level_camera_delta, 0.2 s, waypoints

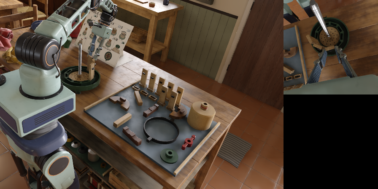R -188 673 1320, -25 92 -32, -78 0 62, 34. Base. Camera 830, 8 56 82, 99 -15 0

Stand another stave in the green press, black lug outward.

R500502500500500500515 B500500500
